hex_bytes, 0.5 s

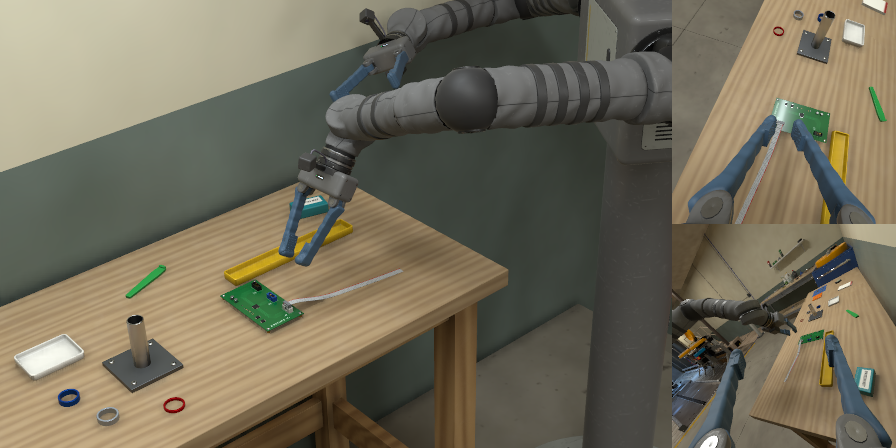R 12 892 2031, -39 11 -91, -82 41 40, 124. L -122 1037 1664, -44 80 -41, -71 -4 70, 25. Camera 1151, -3 51 86, 100 5 0

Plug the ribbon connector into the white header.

8008008008008008000007FC7FB7D6800800800CCD
